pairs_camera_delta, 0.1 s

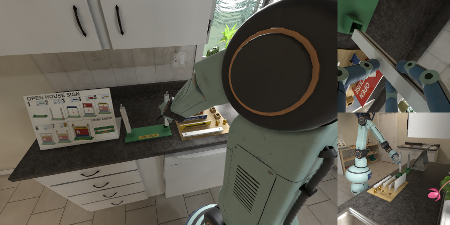R -10 -14 702, -14 -2 99, -12 -99 -3, 28, tips 0 -32 147, 16 4 150, -16 4 150. Base. Head -37 41. Camera 634, 0 -75 -66

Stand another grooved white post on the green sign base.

position x=-8 y=+4 z=+0 rotation rx=+0.0 ry=+0.1 rz=+0.1 grip=-15 thumb thumb_x=+0 thumb_y=+0 thumb_z=+0 index index_x=-15 index_y=-2 index_z=-6 middle middle_x=+15 middle_y=-2 middle_z=-6 | base forward=+0 left=+0 turn_left=+0.0 | head pan=+0.1 tilt=+0.0
